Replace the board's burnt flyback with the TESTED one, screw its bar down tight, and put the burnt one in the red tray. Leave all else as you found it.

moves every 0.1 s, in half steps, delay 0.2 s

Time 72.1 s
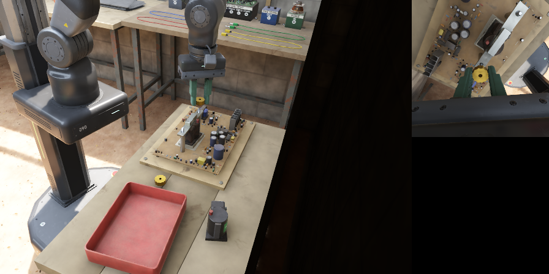C537 R504601429500600500404500472025e441485465

hold
hold
R493498478500518500500
R490498452500536500500
R487500428500552500500
R485500414498564501500
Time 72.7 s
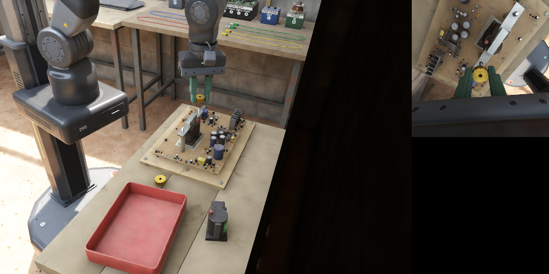C537 R503601426500600500402500481025e441485463

R485498410498568501500
R485498410498568501500
R485498410500568500500
R485500410499568498500
R484506413497568499500
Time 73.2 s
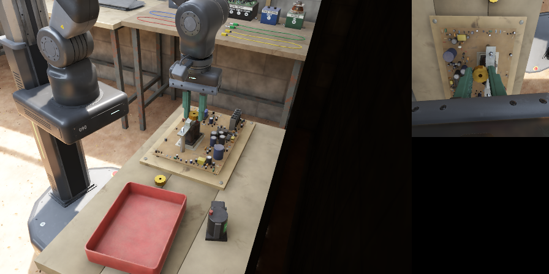C537 R500601405499600500406499534025e444488454

R485518414498568501500
R488540427500568500500
R489562443500568500500
R492576462498568501500
R495582474497568499500
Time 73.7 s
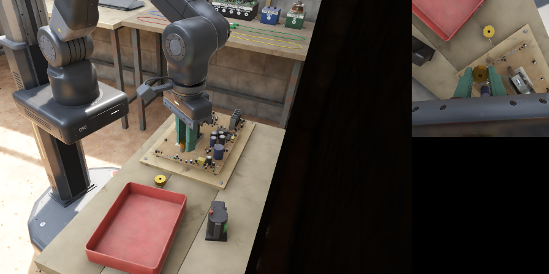C537 R497606381500600501446499584025e448494440

R497576488499562498500
R498566497500550500500
R498548501500528500500
R498532501500510500513
R498514501
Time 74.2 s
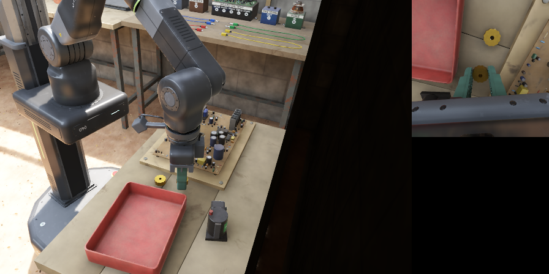C537 R495628375500600501504499600025e457505429

hold
hold
hold
hold
R498480501
R498460501499496498494
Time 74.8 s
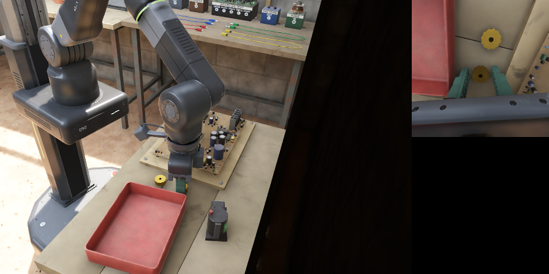C537 R496631375500600501505499600038e458506428

R498440504499480498500
R498426508500460500500
R502410518498446501500
R501404531498440501500
R501414554500436500500
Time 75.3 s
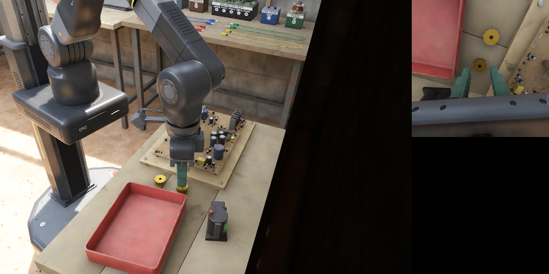C537 R495619375500600501490499599032e453500432

R503434574500436500500
R505462592500436500500
R507484603500438500500
R506496605501438502500
R505500599501440502500
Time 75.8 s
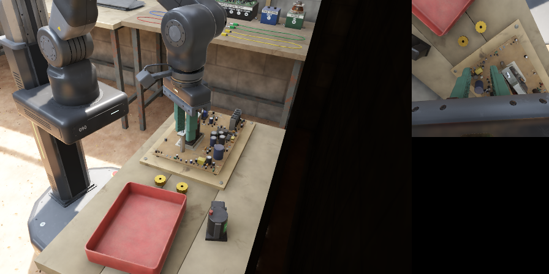C537 R496600391500600499436501577032e444489448

R504506576502454499500
R502508551502468499500
R500504526502484499500
hold
R498500501500500500500
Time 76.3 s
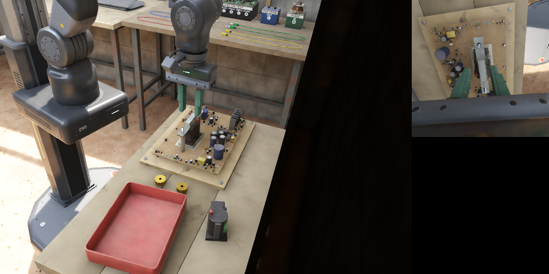C537 R498600414500600500408500539032e440485459

hold
hold
R497512499
R496526498
R498528497
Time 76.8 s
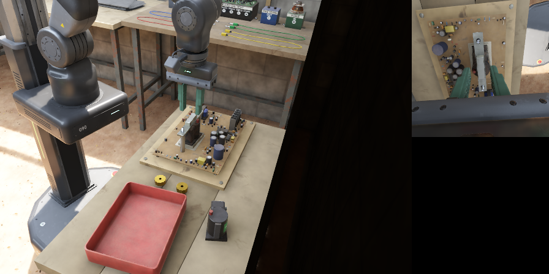C537 R498601415500600500407500537032e440485459

R497522499
R498520501
R498516501
R498510501
R498502501
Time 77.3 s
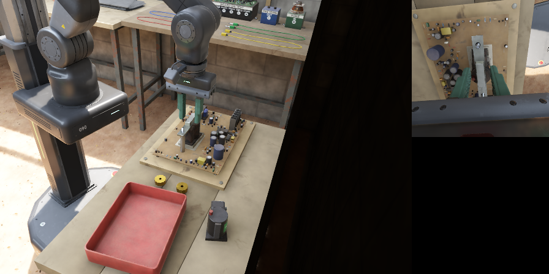C537 R498607414500600500407500537032e444487457

hold
R498498501500500500468
hold
hold
hold
hold
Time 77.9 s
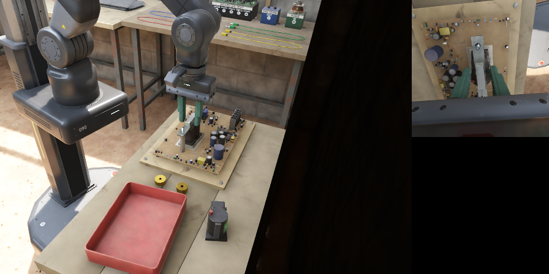C537 R498609415500600500407500537032e445487457

hold
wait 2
R498480501
R498462501
R498454501
R498458501
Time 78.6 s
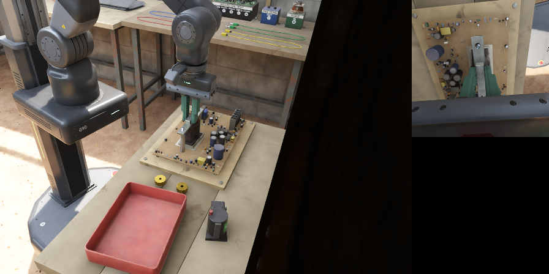C537 R498605415500600500407500537013e443486458

R498474501
R497490499
hold
hold
R481500486
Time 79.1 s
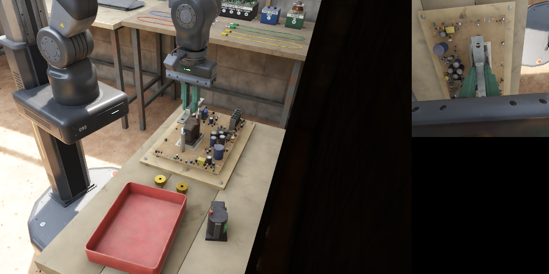C537 R498599414500600500407500537013e440485459

R463500469
R446498454
R435496444
R430498440
R430498440
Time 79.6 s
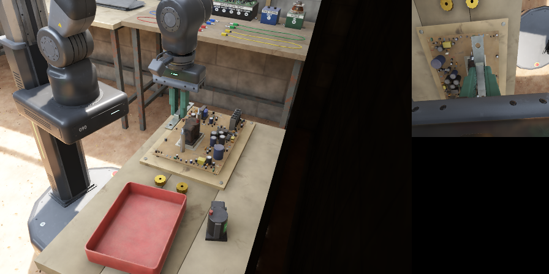C537 R490600407500600500407500537013e437484457

R432498439
R432500439
R433508441
R435520444
R445542452
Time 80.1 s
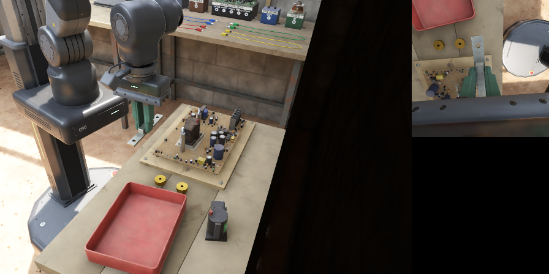C537 R471600390500600500407500537013e431484451

R456562462
R469576475
R480582484
R490576492
R494564499
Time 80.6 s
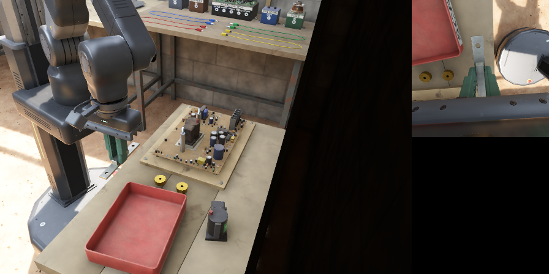C537 R459618379500600500407500537013e434490435

R497546502
R499532503500500500519
R499514503
hold
hold
